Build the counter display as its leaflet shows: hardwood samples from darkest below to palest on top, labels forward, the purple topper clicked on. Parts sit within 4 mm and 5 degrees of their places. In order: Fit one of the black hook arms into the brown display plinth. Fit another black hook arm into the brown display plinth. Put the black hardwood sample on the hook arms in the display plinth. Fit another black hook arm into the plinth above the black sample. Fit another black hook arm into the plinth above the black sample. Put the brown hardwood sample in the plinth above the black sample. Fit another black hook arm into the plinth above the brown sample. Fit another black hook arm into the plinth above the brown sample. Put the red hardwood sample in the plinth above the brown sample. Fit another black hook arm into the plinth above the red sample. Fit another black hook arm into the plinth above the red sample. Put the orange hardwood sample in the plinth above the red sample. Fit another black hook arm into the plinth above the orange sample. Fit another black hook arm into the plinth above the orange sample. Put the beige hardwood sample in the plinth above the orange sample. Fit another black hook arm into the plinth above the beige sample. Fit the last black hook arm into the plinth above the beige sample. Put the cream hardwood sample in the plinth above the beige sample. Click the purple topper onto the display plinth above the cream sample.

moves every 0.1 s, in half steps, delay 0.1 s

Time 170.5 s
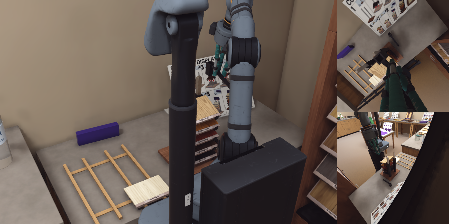C532 R544663579487597520586501551022e550614510

R470500506
hold
hold
R500500500
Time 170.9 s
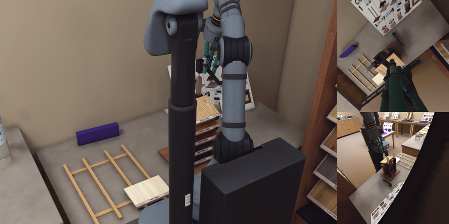C532 R536662580487597519586501551022e546615512

R498502499
R497514503e508502497
R495526507502498501500e511502494
R498530506
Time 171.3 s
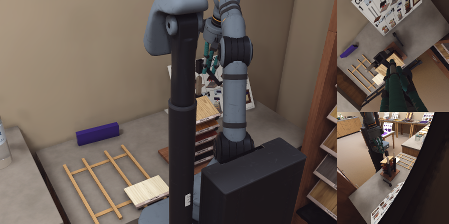C532 R535663580487597519586501551022e546615512

R499530502
R500530500
R501532498
R500544500
